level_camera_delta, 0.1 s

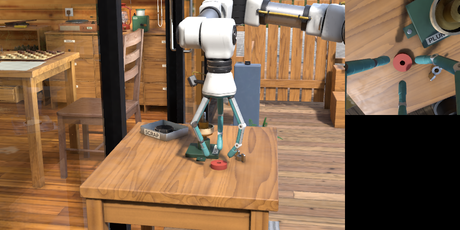R 110 430 1189, 0 100 0, 93 0 37, 53, tips 0 -33 199, 29 16 199, -28 16 200. Camera 1296, 0 27 96, 100 2 0

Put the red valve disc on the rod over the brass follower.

R500512499500500500501t500500500i500500500m500500500
